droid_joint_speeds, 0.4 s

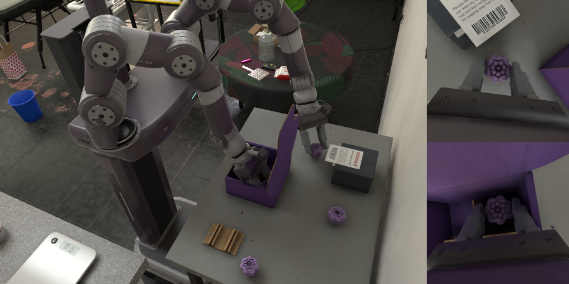R joints -34 21 77 74 -139 29 -9, 429 -27 39, 58 1 -81, 0 -100 -1, 50. L joints 11 42 46 74 -86 -29 -147, 527 170 50, 39 -42 -82, -73 -68 0, 46. Torso joints 818. Base. Camera 632 -629 868, -37 60 -70, 89 44 -10

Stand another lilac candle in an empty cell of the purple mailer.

[-0.01, -0.31, -0.12, 0.33, 0.15, -0.08, -0.17, 0.47, 0.02, -0.44, -0.13, 0.46, 0.08, 0.34, 0.54, 0.53, 0.000, 0.000, 0.000, 0.000]
